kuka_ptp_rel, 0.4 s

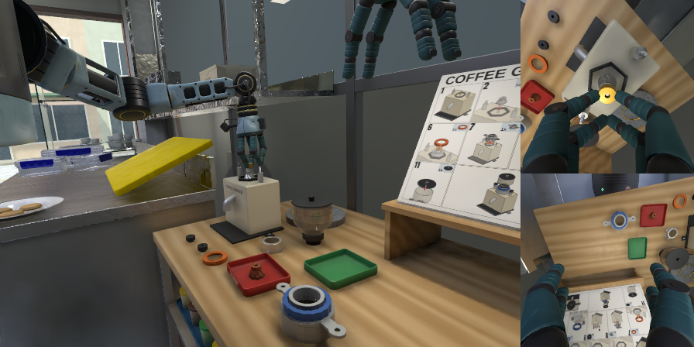R joints 98 12 -74 57 -93 109 136, 565 -78 389, 0 0 -100, 0 100 0, 112, tips 19 -66 131, 19 66 131, -19 66 131, -19 -66 131. L joints 59 57 -50 73 -107 93 58, 543 420 202, 6 -5 -100, 67 75 0, 17, tips 18 17 130, 19 -17 131, -19 -5 127, -19 6 127. Torso joints 738. Base. Camera 256 -387 324, 35 92 -18, 93 -36 -6

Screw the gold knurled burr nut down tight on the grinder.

R: PTP_REL {A1 0.02, A2 -0.15, A3 -0.04, A4 -0.21, A5 -0.03, A6 -0.01, A7 -0.07}
L: PTP_REL {A1 1.66, A2 0.68, A3 -2.79, A4 -0.17, A5 3.05, A6 2.47, A7 -47.73}
L: GRIP(2.4)
